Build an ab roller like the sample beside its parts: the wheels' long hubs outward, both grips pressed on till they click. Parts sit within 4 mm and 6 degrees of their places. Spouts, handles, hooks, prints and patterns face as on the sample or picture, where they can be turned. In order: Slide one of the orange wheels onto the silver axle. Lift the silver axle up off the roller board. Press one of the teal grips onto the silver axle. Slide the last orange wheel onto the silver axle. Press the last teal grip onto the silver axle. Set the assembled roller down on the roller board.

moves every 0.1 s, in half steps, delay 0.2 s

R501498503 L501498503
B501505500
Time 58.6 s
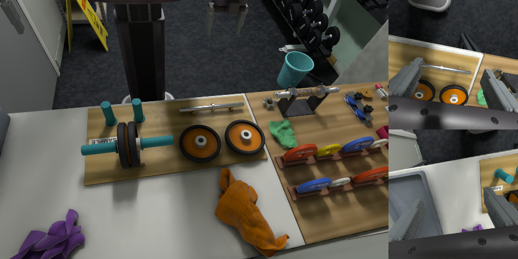C557 R387598381500600499598501522094e402497433 L538615427500600500598500521094e520498460

B505517499
B509533498
B513545498
B514551498
B513547498
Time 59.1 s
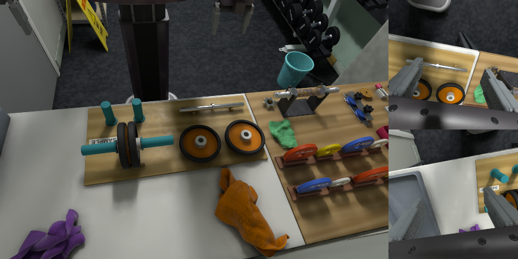C557 R397598381500600499598500521094e414497433 L548615427501600500598499520094e533499459

B509535499
B505518500
hold
hold
hold
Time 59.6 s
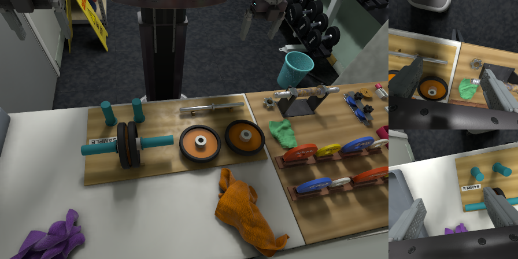C557 R415598380499600499598501521094e429498432 L566616425500600500598500520094e547498458

hold
hold
hold
hold
hold
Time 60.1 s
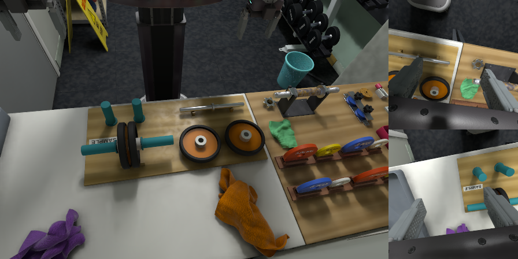C557 R414598380499600499598501521094e429497432 L565616425500600500598500520094e548498457

R502504501499494502500 L494500501500502500500
R513508499499488504500 L497506498500506500500
R530514494498478506500 L499514494500512500500
R542520491499470509500 L498518492500518500500
R547526490498464511500 L495520489500520500500
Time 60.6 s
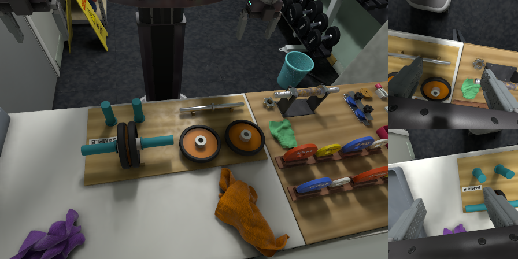C557 R416600379497600499596503529094e431498431 L564617424500600500599500516094e548499456

R550528490498462511500 L494522487500520500500
R550528490498460511500 L493522488500522500500
R548526489498460511500 L492522490499522502500
R548526489498460511500 L493522488497520501500
R550526490498462511500 L493522488498520499500
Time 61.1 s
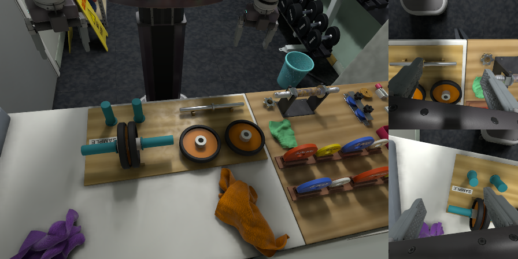C557 R429608376487599495579513560094e438500426 L563623421500600500600500497094e549503449

R550526490498462511500 L493522488500522500500
R548528489498462511476 L493522488500522500461
R549528487498460511500 L492522490500520500500
R549528487496460509500 L492522490498520499500
R550528490496462509500 L493522488497520501500
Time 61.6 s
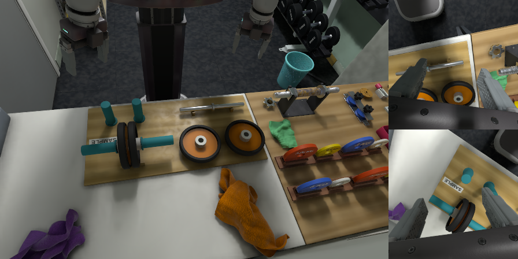C557 R442615372480597488552521583070e447504421 L561629417500600500598500478055e550508443

R550526490498462511500 L493520488499522502500
R549526487498462511500 L493520488500522500500
R549526487499460509500 L493522488500520500500
R549528487499460509500 L492524490500520500500
R549528487498462511500 L493522488500520500500
